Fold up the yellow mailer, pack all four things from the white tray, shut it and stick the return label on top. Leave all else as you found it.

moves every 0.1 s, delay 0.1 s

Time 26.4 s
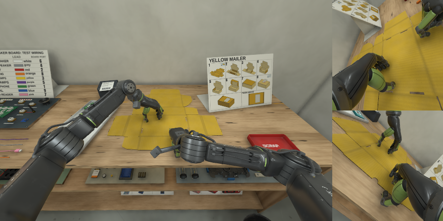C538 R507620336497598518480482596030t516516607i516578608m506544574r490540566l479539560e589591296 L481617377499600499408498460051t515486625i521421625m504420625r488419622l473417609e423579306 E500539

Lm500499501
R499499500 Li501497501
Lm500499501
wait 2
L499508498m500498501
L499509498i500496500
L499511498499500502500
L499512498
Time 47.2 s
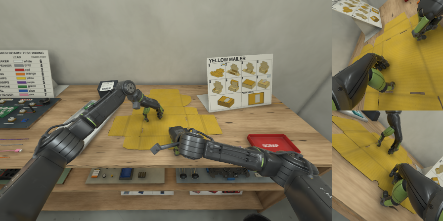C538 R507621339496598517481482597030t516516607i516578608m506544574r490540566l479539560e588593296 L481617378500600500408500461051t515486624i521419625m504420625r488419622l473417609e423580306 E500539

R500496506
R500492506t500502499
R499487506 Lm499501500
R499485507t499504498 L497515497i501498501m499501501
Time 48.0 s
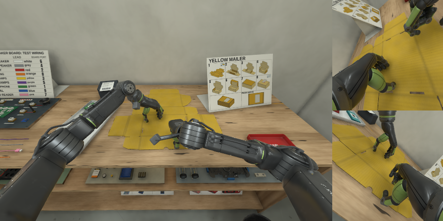C538 R507613342496598517481482597028t516518606i516578608m506544574r490540566l479539560e587589299 L481617378500600500408500461053t517488624i520419625m504421625r488419622l473417609e423580306 E500539

R500491499
R501499484 Lt499500500i502499500
R501514481 L497515497t499500501m500499501
R500529489e504513491 Lt498500501
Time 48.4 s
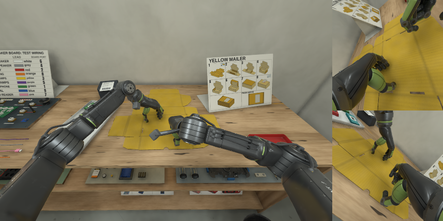C538 R507610341496598517481482597030t516516607i516578608m506544574r490540566l479539560e587588300 L481617378500600500408500460053t517488624i521419625m504421625r488419622l473417609e423580306 E500539

R500529496e505511492 Lt498499501
R500518500 Lm499498501
R500508501 Lt497500500i501500501
hold
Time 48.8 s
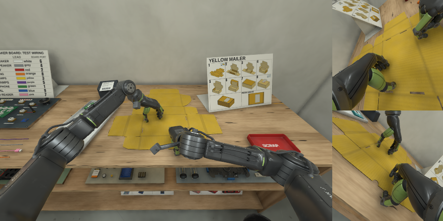C538 R507620338496598517481482597030t516516607i516578608m506544574r490540566l479539560e588592296 L481616378499600500408499460052t517487625i521419625m504420625r488419622l473417609e423580306 E500539

hold
Lt497499499
R500500501
R500500503 Lt496499499i501501500m500498501
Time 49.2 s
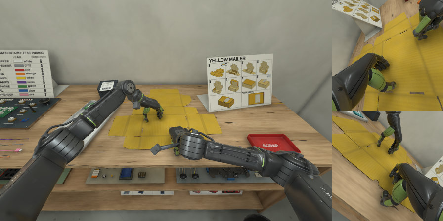C538 R507621338496598517481482597030t516516607i516578608m506544574r490540566l479539560e589593296 L481617378500600500408500460052t515487625i521419626m504420625r488419622l473417609e423580306 E500539

R500499504 Lm500497501
R499499504 Lt498500500
R499499503
R500500500 Li501502501
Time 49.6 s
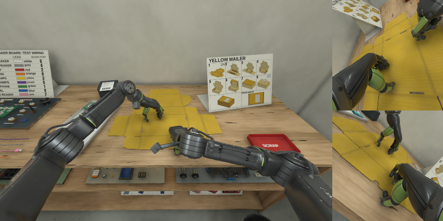C538 R507621339496598517481483597031t516515607i516578608m506544574r490540566l479539560e588592297 L481617378500600500408500460052t514487624i521419625m504420625r488419622l473417609e423580306 E500539

R500500500t500501499
Lt499500500
Lm500496501
hold
Li500503500
hold
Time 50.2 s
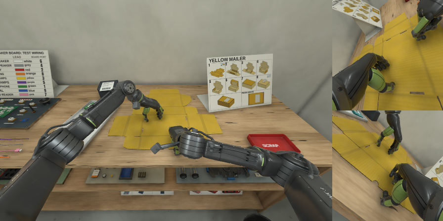C538 R507621339496598517481482597030t516516607i516578608m506544574r490540566l479539560e588592296 L481617378501600500408500460052t514487624i521419626m504420625r488419622l473417609e423580306 E500539

R499498498
R499497494 Lt500500501
R499498494
Lt501499500m500495501
Lt501500500i500504500
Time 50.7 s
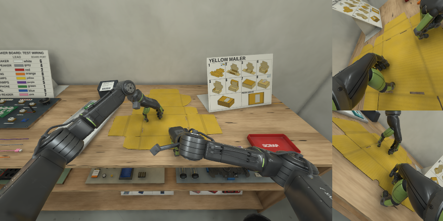C538 R507620337496598518481482596030t516516607i516578608m506544574r490540566l479539560e588593296 L481617378500600500408500460052t514487625i521419625m504420625r488419622l473417609e423580306 E500539

R500500500
hold
Lt502500500
R500502501
hold
R500502500 Li500505501m500495502
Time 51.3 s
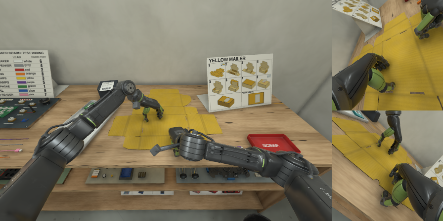C538 R507620337496598517481482597030t516516607i516578608m506544574r490540566l479539560e588593296 L481617378500600500408500460052t514487624i521419625m504420625r488419622l473417609e423580306 E500539

R500502500
R501503500
Li500505500m500494501
R500500501
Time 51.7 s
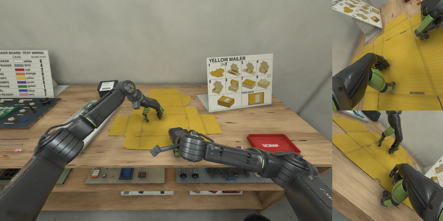C538 R507621337496598517481482596029t516517607i516578608m506544574r490540566l479539560e589593296 L481616378501600500408501460052t515487624i521419626m504420626r488419622l473417609e423580306 E500539

hold
hold
R500500500
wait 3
R500500502t500499501 Li500506499
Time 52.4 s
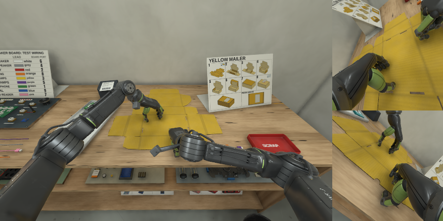C538 R507621337496598517481482597029t516517607i516578608m506544574r490540566l479539560e588593296 L481617378500600500408500460053t515487624i521419626m504419625r488419622l473417609e423580306 E500539

R500500503 Lt501499500
R500500504
R500501504t499499500 Lt501499501
R500501503 Lm499495502
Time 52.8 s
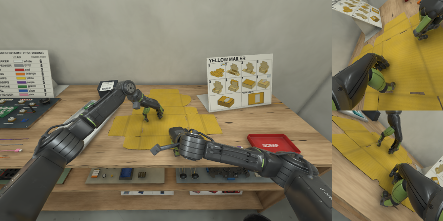C538 R507621338496598517481482597030t516516607i516578608m506544574r490540566l479539560e588593296 L481617378500600500408500460053t515487624i521419625m504419625r488419622l473417609e423580306 E500539

R500501503 Li500506500
hold
Rt500501500 Lm500496502
hold
Lt501499500i500503501
hold
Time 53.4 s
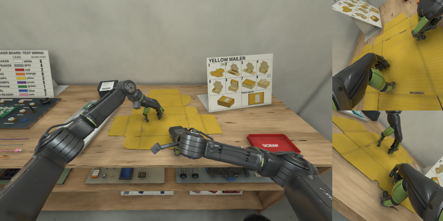C538 R507621339496598517481482597030t516516607i516578608m506544574r490540566l479539560e588593296 L481617378499600500408499461051t515487625i521422625m504419625r488419622l473417609e423580307 E500539

Li500502501
R499501501 Lt501499499i500501500
R500501502 Lt501500499
R500501503 Li500501500
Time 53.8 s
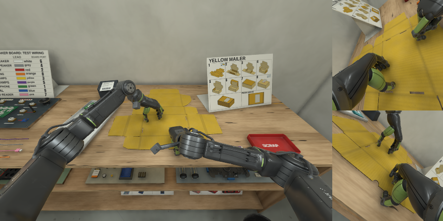C538 R507621339496598517481482597030t515516607i516578608m506544574r490540566l479539560e588593296 L481616378500600500408500461051t515486625i521422626m504419626r488419622l473417609e423580307 E500539

R500501504
Li499500500
Rt500501499 Li500499500m500497501
R500502504
hold
Rt500502499 Lm501497502
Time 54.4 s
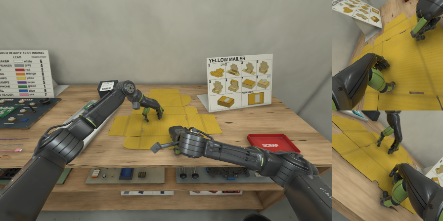C538 R507621340496599517481483597031t516515607i516578608m506544574r490540566l479539560e588593297 L481617378500600500408500460051t515486624i521421625m504419625r488419622l473417609e423580307 E500539

Lt500501501i500499501m501498502
hold
Li500498501
hold
R500501504502501500500t500502499
R500500504505501501500 Lt500502500i500497500
R500499503508500502500t500503499 Lm501499501
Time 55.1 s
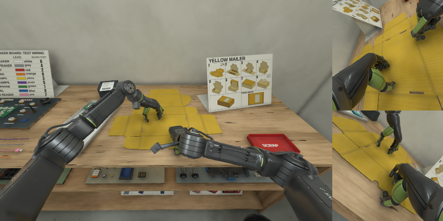C538 R507621340496598518481481596031t516515607i516578608m506544574r490540566l479539560e588593297 L481616378500600500408500460051t515486625i521421626m504419626r488419622l473417609e423580307 E500539

R500498504510500502500
R500497504510500502500
R500496505509500502500 Li500496500
R499495505507501502500 Lt499503500
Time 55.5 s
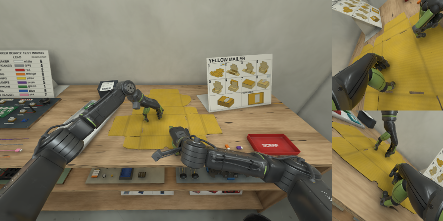C538 R507619340494595531481468593031t516515607i516578608m506544574r490540566l479539560e590595294 L481617378500600500408500460051t515486625i521421625m504419625r488419622l473417609e423580307 E500539

R499494505505501501500t500504498 Lm501500501
R499492506504500501500
R499491507 Li500495501
R499490506t500504498
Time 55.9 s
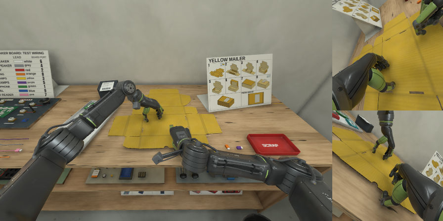C538 R507616341492593537482462591028t516518606i516578608m506544574r490540566l479539560e591595293 L481617378500600500408500460051t515486624i521421625m504419625r488419622l473417609e423580307 E500539

R499491503499500499500t500499500 Lm501500502
R500490504498500499500t500497501 Lt499503500
R500490507498500500500
R500492507498500500500 Li500495500
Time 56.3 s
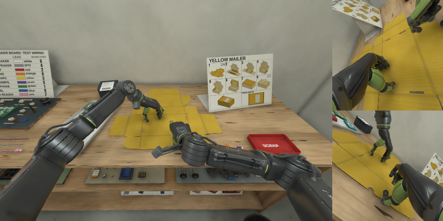C538 R507613342493593535482464591029t516517606i516578608m506544574r490540566l479539560e590593295 L481617378500600500408500460052t515487624i521421625m504419625r488419622l473417609e423580306 E500539

R500495504
Li501494500m501500501
hold
hold
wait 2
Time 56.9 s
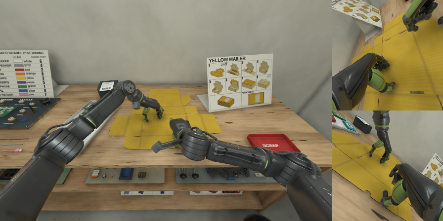C538 R507611343493594534482465592030t516516607i516578608m506544574r490540566l479539560e590592296 L481617378500600500408500460053t515487624i521420625m504419625r488419622l473417609e423580306 E500539

Lt498501500
Li500495501
hold
L497516497m500501502
L498518497m500501501
L498520497
hold
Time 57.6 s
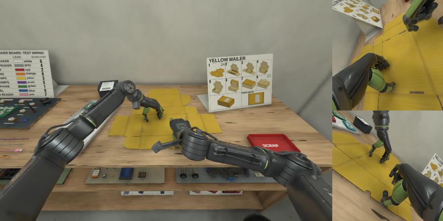C538 R507611343493594534482465592030t516516607i516578608m506544574r490540566l479539560e590592296 L481617378500600500408501460053t514488624i521420626m504420625r488419622l473417609e423580307 E500539

L497521497t499500500
hold
Lt500499500i500494500
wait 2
R500500495496500499500t499496506i499506509 Li501494500m500501501
R500500490493501498500t500491513i499516517 L497522497
R500503498489501498500t500480516i500525514 Lt500498500
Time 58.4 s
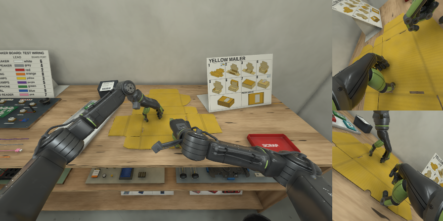C538 R507611341494595531482469593034t516514610i515582614m506544574r490540566l479539560e589592297 L481617378500600500408500460053t514488624i521420625m504419625r488419622l473417609e423580307 E500539

R501507509487501498500t499477511
R501509513488500497500t500482503i501509499
R501509511490500498500t500491499 Lt500498501
R500509506t500497499
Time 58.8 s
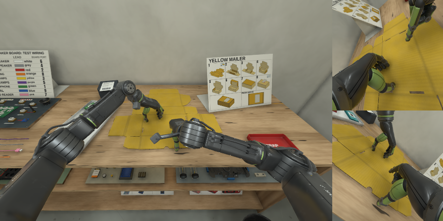C538 R508614343497599516482484597068t515491624i516605624m506544574r490540566l479539560e587590299 L481617378500600500408500460053t514488624i521420625m504419625r488419622l473417609e423580307 E500539

R500509503498500500500 Lt501497501i501494501
R500507502
hold
R500501501
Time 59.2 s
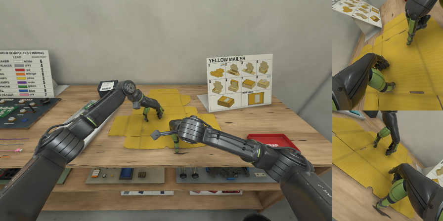C538 R508617344498599511482489598070t515488623i516601625m506544574r490540566l479539560e586591299 L481617378500600500408500460053t515487625i521420625m504419625r488419622l473417609e424580307 E500539

hold
Lm500502501
hold
R500502502 Lt501497500
hold
Lt501497499
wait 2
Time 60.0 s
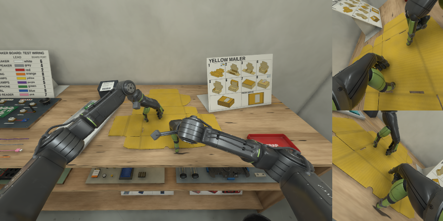C538 R508617344498599510482489598070t515488623i516601625m506544574r490540566l479539560e586591299 L481617379500600500408500460053t515487625i521419625m504419625r488419622l473417609e424580307 E500539

Lm499503501
R500502502t500500499 Li501495500
R500503502t500501499 Lt502496500
R500504502
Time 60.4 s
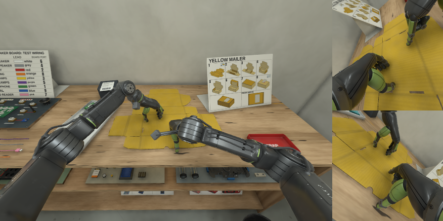C538 R508617344498599510482489598071t515486622i516601625m506544574r490540566l479539560e586591299 L481617378500600501408501461053t514488624i521419625m504419625r488419622l473417609e423580307 E500539

R501505501t501503501 Lt502496501i501495501
R500500502t501505502
Rt501506502 Lm500503501
R500501502t500505501
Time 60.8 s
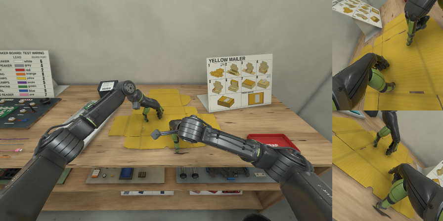C538 R508617345498599510482490598069t516489623i516601625m506544574r490540566l479539560e586591299 L481617378500600501408500461053t514487624i521419626m504419625r488419622l473417609e423580307 E500539

Rt500503501 Lt502495500
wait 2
Rt500502500 Li501496500
Lt503495500
R500502503
R500503504
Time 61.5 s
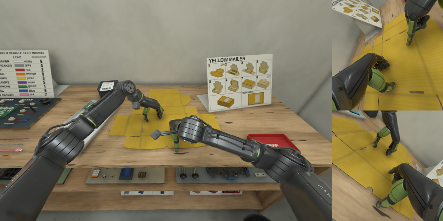C538 R508617344498599510482490598067t516490623i516601625m506544574r490540566l479539560e586591299 L481617379500600500408500461053t515487625i521419625m504419625r488419622l473417609e423580307 E500539

R500503506t500503501
R500503506t499503501
R500502505
R500502504t499504501
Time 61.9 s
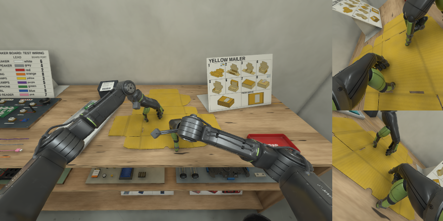C538 R508617346498600510482490598069t516488622i516601625m506544574r490540566l479539560e585591299 L481617379500600501408500461053t515487625i521419625m504419625r488419622l473417609e424580307 E500539

hold
hold
Lt503494499
Rt499503500
Li501497501
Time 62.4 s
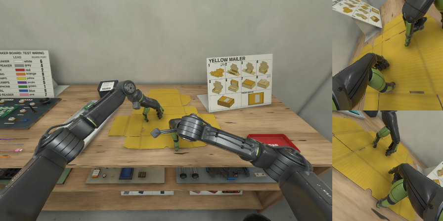C538 R508617346498600510482490598068t515489623i516601625m506544574r490540566l479539560e585591299 L481617379500600501408500461053t515487624i521419625m504419625r488419622l473417609e424580307 E500539

hold
Lt503495500m500504500
R500502503
R500503505
